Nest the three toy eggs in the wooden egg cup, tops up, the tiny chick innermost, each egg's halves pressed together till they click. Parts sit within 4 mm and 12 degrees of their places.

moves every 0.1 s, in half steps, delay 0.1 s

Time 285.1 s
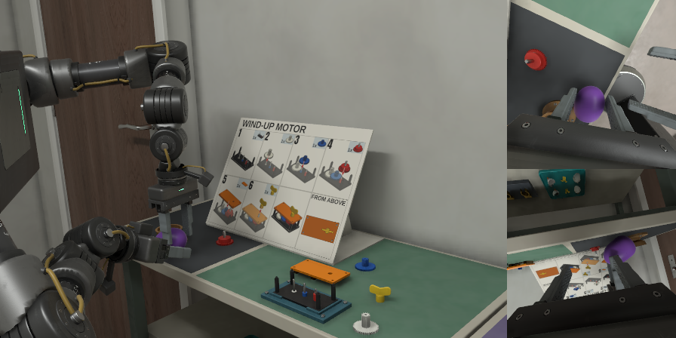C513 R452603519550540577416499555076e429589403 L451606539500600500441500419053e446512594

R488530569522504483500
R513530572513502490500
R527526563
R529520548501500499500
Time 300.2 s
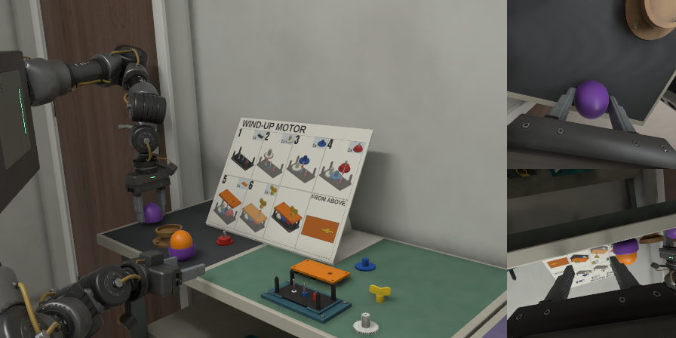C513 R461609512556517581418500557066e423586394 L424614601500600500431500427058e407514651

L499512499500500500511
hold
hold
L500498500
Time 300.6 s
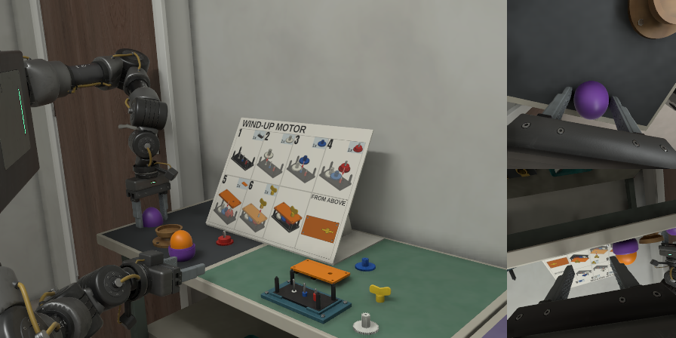C513 R460609512556517581418500557066e423586394 L424616601500600500431500427069e408516651

L500486500
L500468500
L500438500
L503414494500500500496e489432500
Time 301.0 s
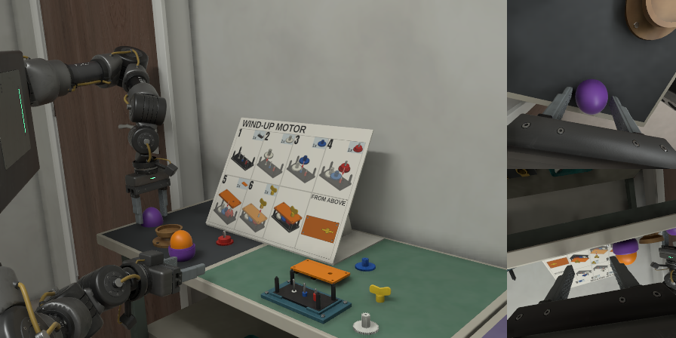C513 R460609512556517581418500557066e423586394 L424614601500600500431500427069e407514651

L512410470e514424480
L526424442500498500500
L542454412501494501500
R501502499 L551480396500492503500
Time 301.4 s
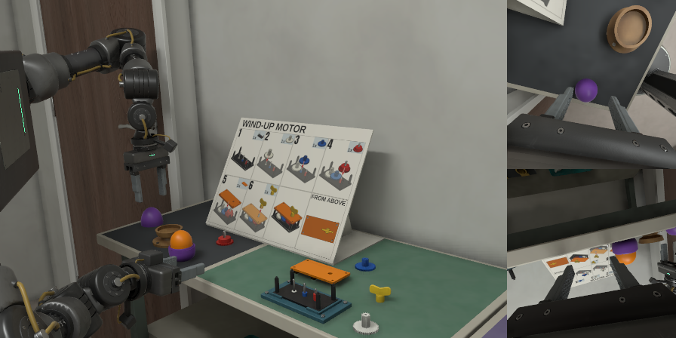C513 R460609512556517581418500557066e423586394 L427596594501600500432500427065e409501647

L554496388499492501500e597486396
L553500386500492500500
L551498388500492500500
L553498386499492499500
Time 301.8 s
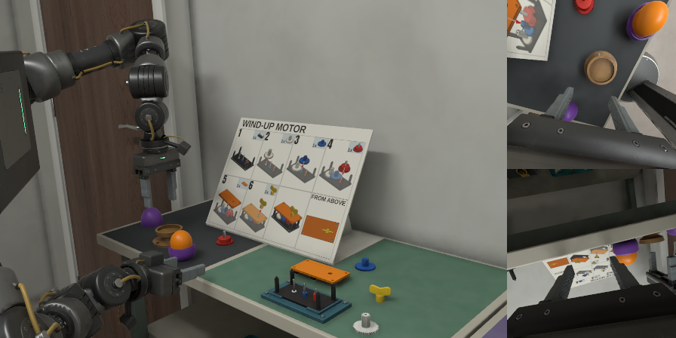C513 R461610512556517581418500557066e423587394 L436595574500600500436500423065e428497627

L554498388499492499500
L553500389499492499500e548502391
L551506391500492500500e543508391
L547518398500492500500e536518401
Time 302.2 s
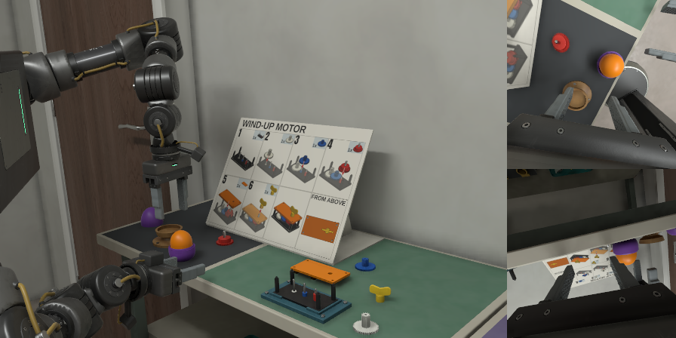C513 R460610512556517581418500557066e423587394 L448595549500600500441500419065e440498605

L530542432e526536433
L515560470499498499500e517546466
L503558497
L500540503
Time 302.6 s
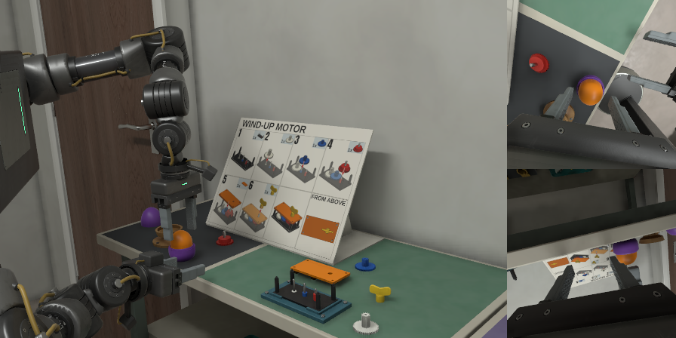C513 R460610512556517581418500557066e423587394 L454604537500600500443500418065e446504590

L499520501
L499508499
hold
hold
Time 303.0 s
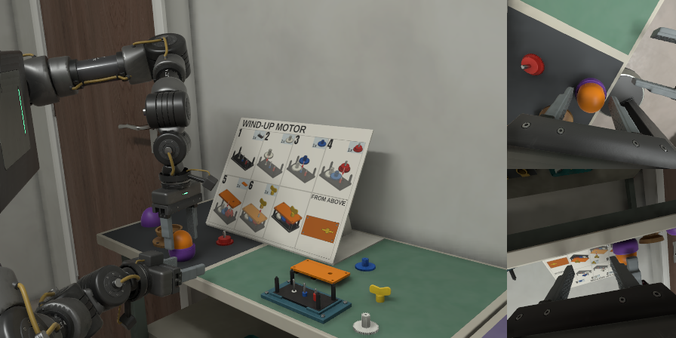C513 R460609512556517581418500557066e423586394 L453607537500600500443500418065e447508590

hold
hold
L500498500500500500476
hold
L500500500
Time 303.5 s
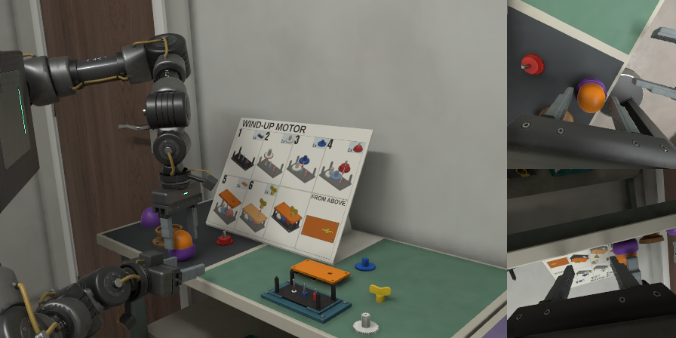C513 R460609512556517581418500557066e423586394 L453607537500600500443500418064e447508590

hold
L500498500
L500490500
L500476500500500500493
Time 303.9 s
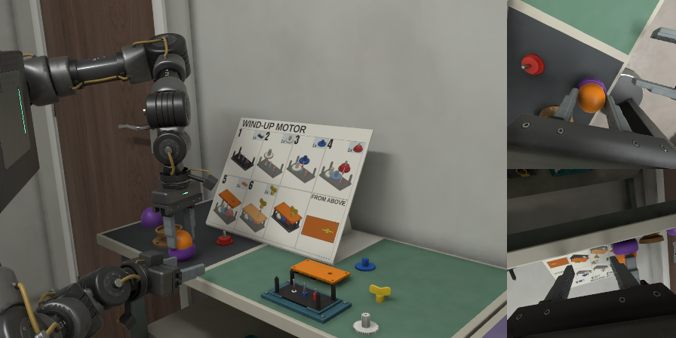C513 R460609512556517581418500557066e423586394 L453607537500600500443500418048e447508590

L500458500
L501446499
L513448490
L527460476
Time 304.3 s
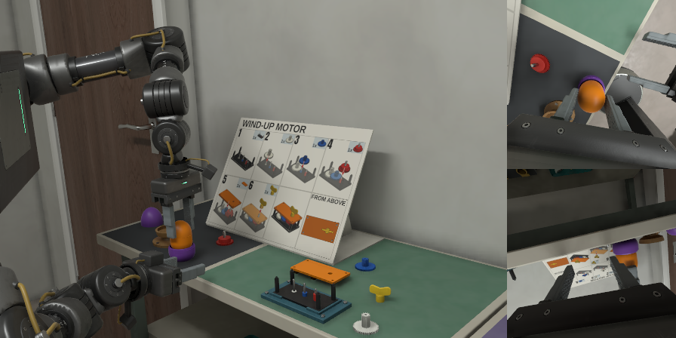C513 R460609512556517581418500557066e423586394 L454602537500600500443500418048e446503591

L549482456
L566500441
L563526444
L550546457
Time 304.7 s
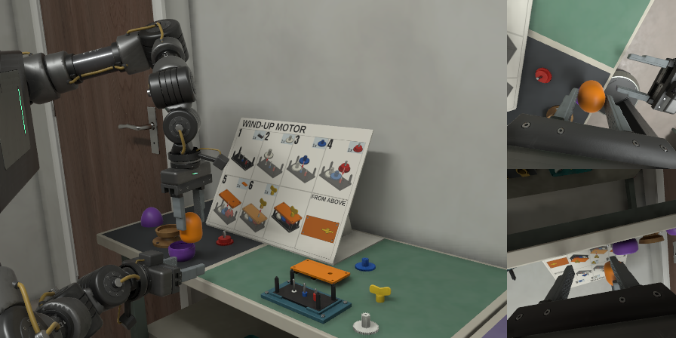C513 R460609512556517581418500557066e423587394 L462595529499600500443500418048e446500583

L528556477
L511550491
L500536500
L499524501
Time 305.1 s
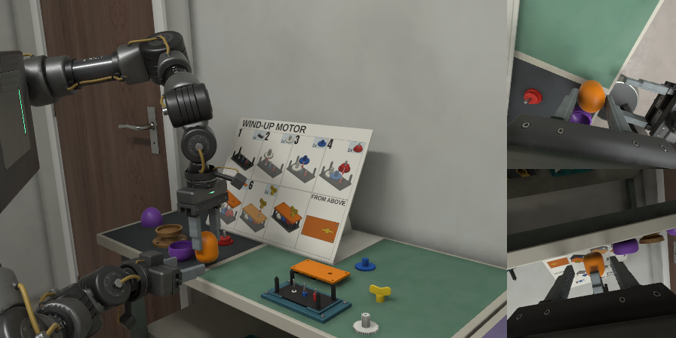C513 R460610512556517581418500557066e423587394 L469605523500600500443500418048e448508574

hold
hold
hold
R504502507 L499502501
